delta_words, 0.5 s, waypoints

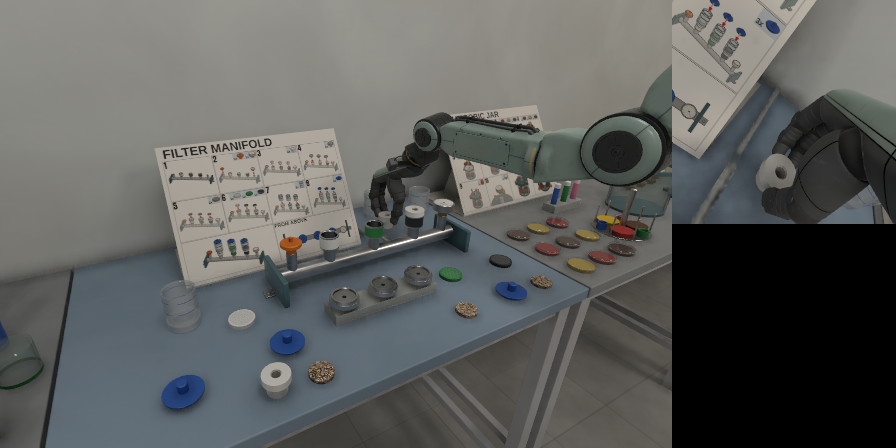R 131 408 910, 0 100 0, -47 0 88, 35, tips 20 28 148, 31 82 149, 7 81 150, -13 48 72. Camera 473, 0 43 90, 100 0 0

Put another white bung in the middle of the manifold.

R left 19 up 81 near 58 ccw 1 close 15t502529492i498487497m500485494r500502496
